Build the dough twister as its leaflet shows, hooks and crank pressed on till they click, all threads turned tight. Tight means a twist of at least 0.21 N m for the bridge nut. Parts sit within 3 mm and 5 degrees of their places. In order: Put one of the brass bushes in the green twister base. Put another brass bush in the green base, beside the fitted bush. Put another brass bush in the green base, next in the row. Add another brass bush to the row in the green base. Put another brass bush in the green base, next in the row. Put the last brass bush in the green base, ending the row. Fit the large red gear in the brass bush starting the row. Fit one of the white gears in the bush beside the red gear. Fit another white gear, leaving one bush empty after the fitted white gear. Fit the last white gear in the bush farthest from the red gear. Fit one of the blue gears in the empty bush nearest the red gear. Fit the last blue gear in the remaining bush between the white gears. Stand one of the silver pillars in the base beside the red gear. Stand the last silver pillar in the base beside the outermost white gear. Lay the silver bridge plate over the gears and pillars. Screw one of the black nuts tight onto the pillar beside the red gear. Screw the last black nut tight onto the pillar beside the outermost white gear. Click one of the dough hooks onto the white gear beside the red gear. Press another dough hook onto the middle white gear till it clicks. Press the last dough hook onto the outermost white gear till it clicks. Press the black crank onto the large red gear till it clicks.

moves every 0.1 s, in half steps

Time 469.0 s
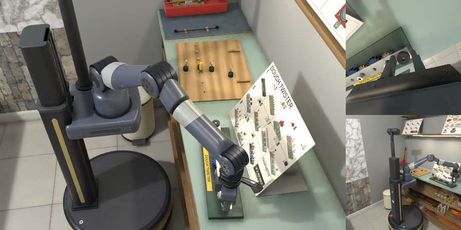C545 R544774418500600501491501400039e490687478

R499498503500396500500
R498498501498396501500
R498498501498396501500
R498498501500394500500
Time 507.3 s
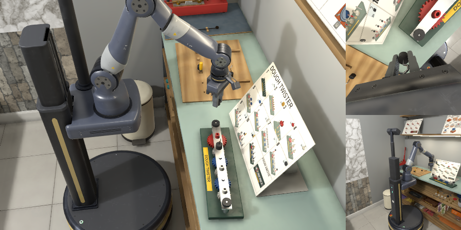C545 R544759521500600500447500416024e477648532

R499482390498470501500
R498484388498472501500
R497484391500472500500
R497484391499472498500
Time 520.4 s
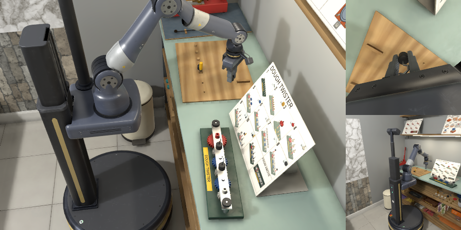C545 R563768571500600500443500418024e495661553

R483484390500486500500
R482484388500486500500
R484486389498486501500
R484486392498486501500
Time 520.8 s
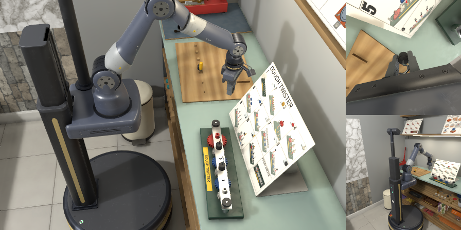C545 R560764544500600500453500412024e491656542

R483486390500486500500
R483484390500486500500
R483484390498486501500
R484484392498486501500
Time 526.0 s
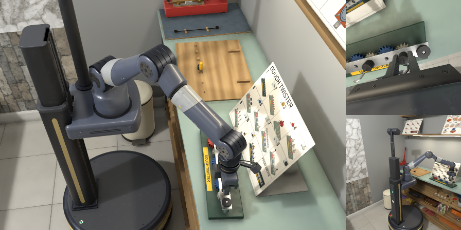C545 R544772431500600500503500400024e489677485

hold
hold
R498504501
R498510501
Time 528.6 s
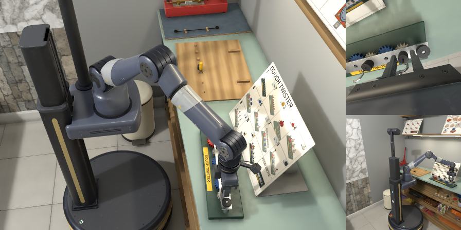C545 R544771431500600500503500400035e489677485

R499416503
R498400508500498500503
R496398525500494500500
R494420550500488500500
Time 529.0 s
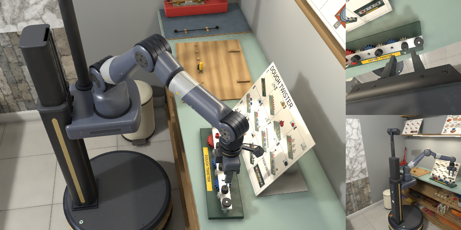C545 R544751433500600500505500400038e485669490

R493456580500482500500
R492490602500476500500
R491506609501474502500
R491512609501474502500
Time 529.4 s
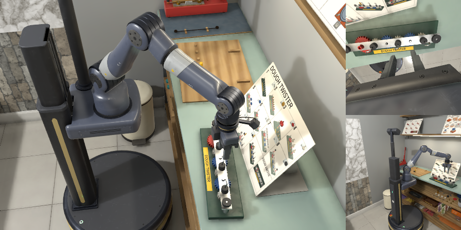C545 R543747453500600499522499402038e480658503

R491514609500474500500
R490514607502474499500
R492514606502474499500
R493514608500472500500
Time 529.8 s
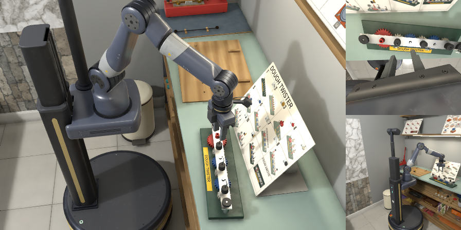C545 R541750476500600500541500409038e476651514

R493514608500474500500
R490514607501474502500
R492514606503474501500
R492514606502474499500
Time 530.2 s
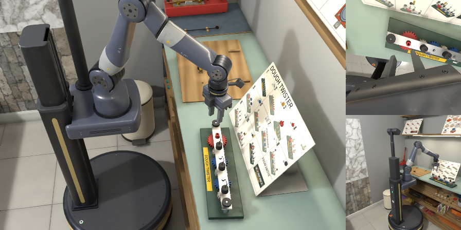C545 R540753500500600499558500419038e473647524

R492514606500474500500
R492512606500474500500
R492512606503474501500
R492514606503474501500
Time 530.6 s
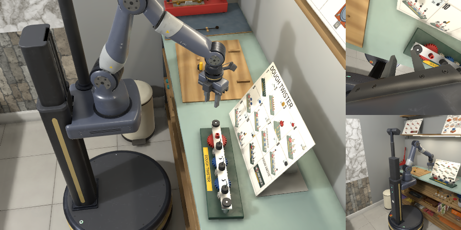C545 R538756523500600499573500432038e471645533

R492516606502474499500
R492514606502474499500
R492514606500474500500
R492514606501474502500
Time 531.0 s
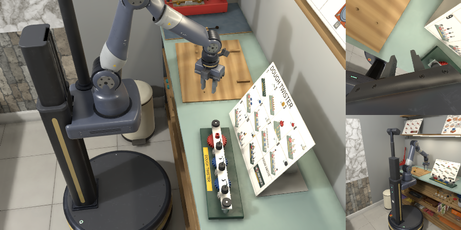C545 R536759547500600499585499448038e472645541

R493514608503474501500
R495512607502474499500
R495512607502474499500
R492514606503474501500
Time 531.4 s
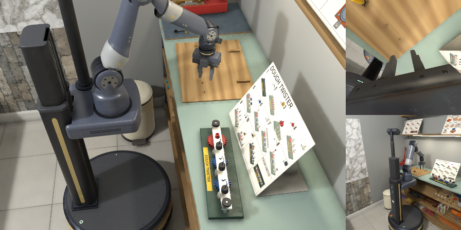C545 R535763571500600499594500465038e474647551

R492514606503474501500
R494514605500474500500
R493514608500474500500
R494512605502474499500
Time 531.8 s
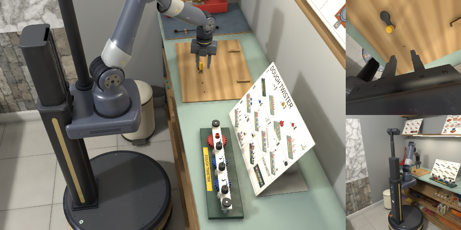C545 R533766594500600499599500485038e477652562

R492512602503474501500
R493512592503476501500
R494508570502482499500
R496504546502488499500
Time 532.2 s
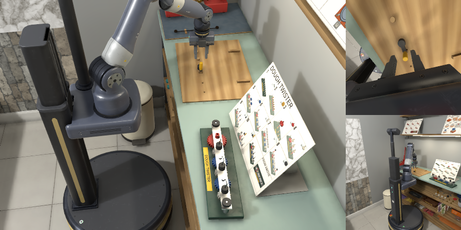C545 R532769614500600499600500502038e479657573

R498502520
hold
hold
hold
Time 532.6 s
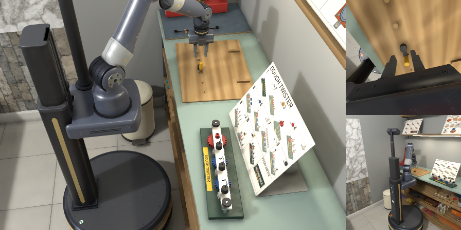C545 R532769617500600500600500504038e480658574

hold
R500498496
R500498493
hold
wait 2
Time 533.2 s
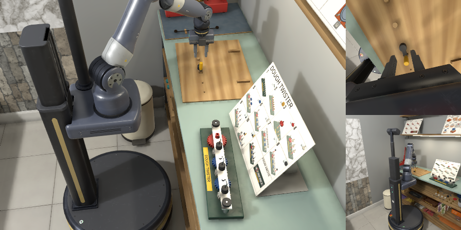C545 R532769616500600500600500504038e480658574

R497512499
R497526499500498500500
R497542499
R499550498500498500500
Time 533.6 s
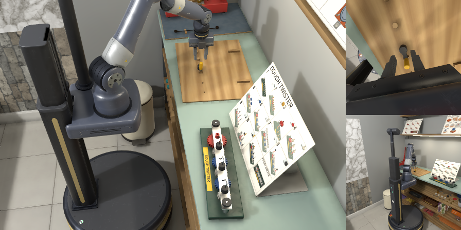C545 R532775616500600500600500505038e482660576

R499552498
R499550498
R499540498
R499526498
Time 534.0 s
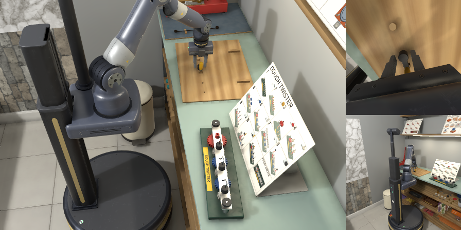C545 R532786616500600500600500506038e486665579

R498512497
hold
hold
R499498498500500500462
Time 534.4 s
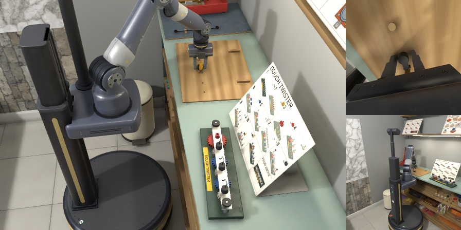C545 R531787616500600500600500506038e487666579

hold
hold
hold
hold
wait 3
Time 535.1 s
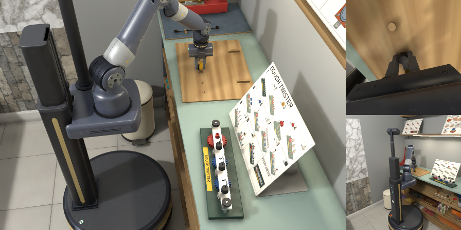C545 R531787616500600500600500506024e487666580

R500474496
R499450487
R504442454
R506452418
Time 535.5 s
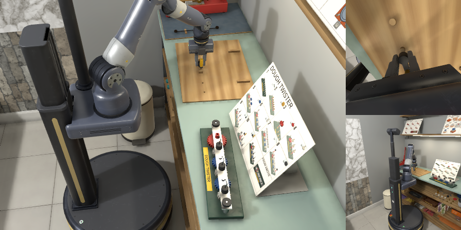C545 R532779612500600500600500506024e484661575

R508464398500502500500
R509476391
R509484388
R508488387
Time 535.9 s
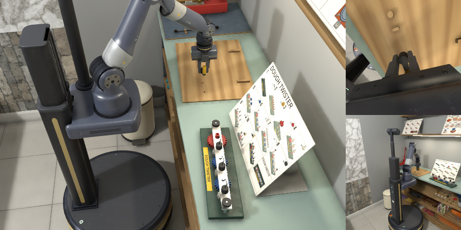C545 R534773589500600500600500505024e481654562

R509488388
R509488388
R509490388500502500500
R509490388
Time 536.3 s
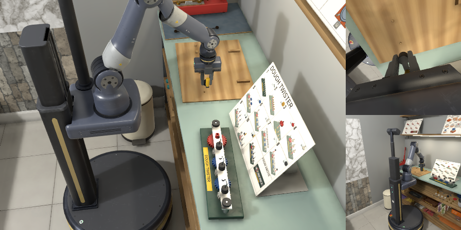C545 R536771565500600501600500504024e480650550

R508488387
R509488388
R509488388497502499500
R510490390
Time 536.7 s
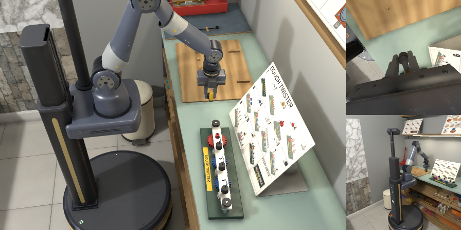C545 R539769541500600501600500503024e479649539

R509490388
R509488388
R510488390
R509490391
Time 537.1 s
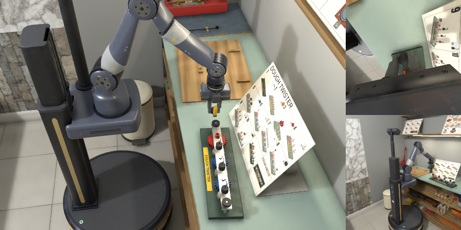C545 R541767517500600501600500503024e480650529

R509494391498502501500
R509498396
R508508422
R503514450
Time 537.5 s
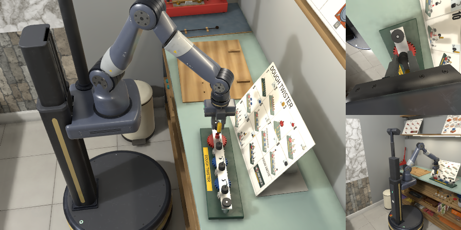C545 R543767496500600500600500502024e482653519

R502510476499500498500
hold
hold
hold
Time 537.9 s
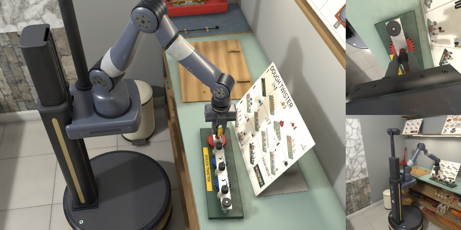C545 R543768493500600500600500502024e483654518

hold
hold
R499500503
hold
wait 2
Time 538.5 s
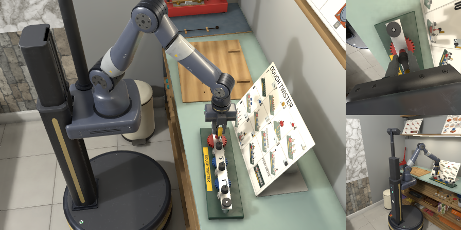C545 R543768493500600500600500502024e483654518

R497502502501500495500
R491506505500500484500
R489510504499500475500
R492508502500500472500
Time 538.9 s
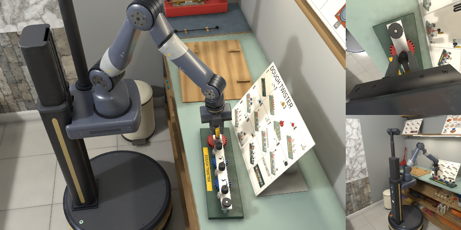C545 R542770494511599500599489502024e480652518

R496506500501500478500
R497504499
R500504500
R503502501
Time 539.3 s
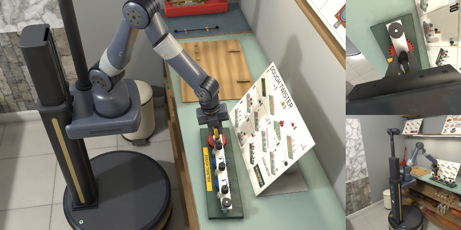C545 R542770493521598500598479502024e477650518

R503502501
R504502500500500500500
R505502501500500504500
R503500501501500518500
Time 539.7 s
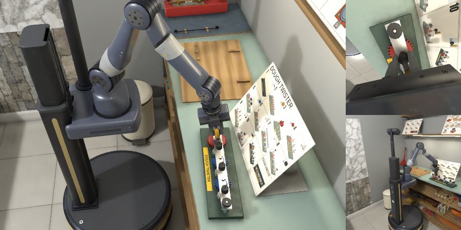C545 R542770493517598500598483502024e478651518

R501500502499500526500
R500500500500500528500
R498502501500500521500
hold
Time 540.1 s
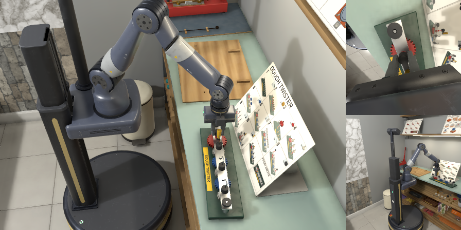C545 R542771494500600500600500502024e484654518

R498500501499500503500
hold
hold
hold
R498506501
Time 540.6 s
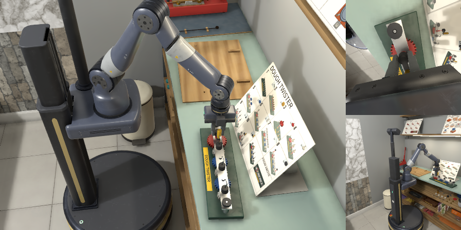C545 R542771494500600500600500502024e484655518

R498510501
R500512500
R500512500
R498510501
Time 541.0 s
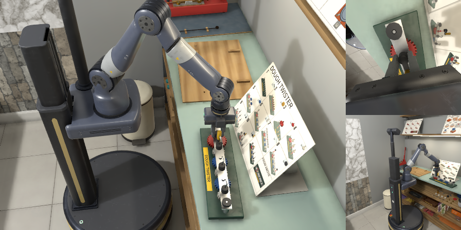C545 R542773494500600500600500502024e486656517

R498514501
R498520501
R498524501
R498524501
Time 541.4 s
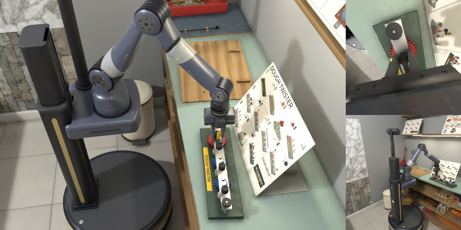C545 R542774493500600500600500502025e486656517

R498520501
R498510501
R498502501
R498500501
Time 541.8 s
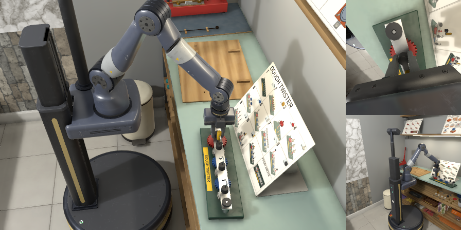C545 R542774493500600500600500502024e486656517

hold
hold
R498500501500500500511
hold
hold
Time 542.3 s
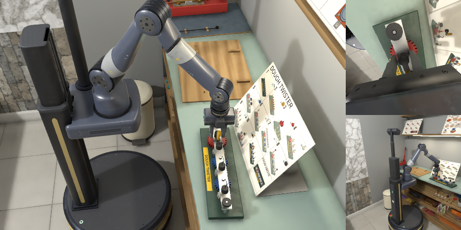C545 R542774494500600500600500502035e486656517

hold
R500488500
R500470500
R498448501
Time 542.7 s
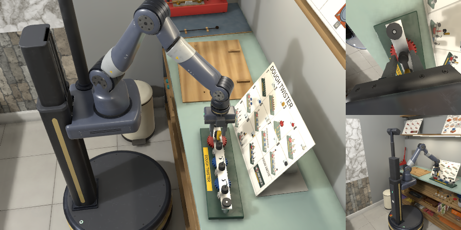C545 R543771494500600500600500502035e484655518

R497428499
R487416498500500500525
R470418496
R448434493
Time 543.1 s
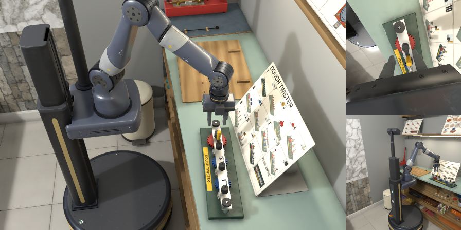C545 R540754493500600500600500502049e474648521

R431452492
R432470493
R449482495
R469490495
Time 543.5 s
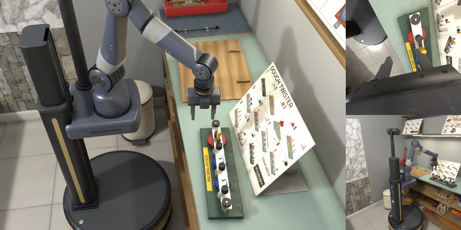C545 R526747492500600500600500502060e462643524

R487496498
hold
hold
hold
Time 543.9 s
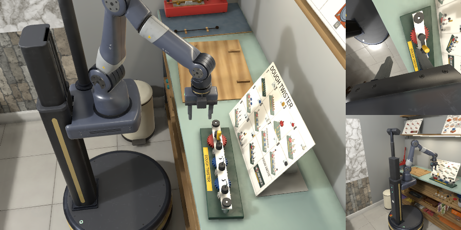C545 R525746491500600500600500502060e461642525

hold
hold
hold
hold
